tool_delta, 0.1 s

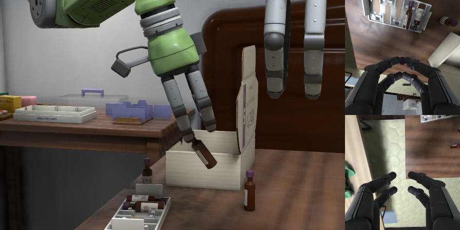R 126 56 564, 0 100 0, 27 0 96, 23, tips 18 -20 147, 18 19 146, -18 19 146, -18 -20 146. L 37 148 808, 32 95 2, -6 0 100, 7, tips 18 11 146, 18 -12 146, -18 -6 144, -18 5 144. Base. Camera 286, 0 16 99, 100 0 0

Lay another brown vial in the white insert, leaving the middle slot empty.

R500500500500500500501t500500500i500500500m500500500r500500500 L556481498505482512493t500488495i500517492m500511495r500489495 B500500500
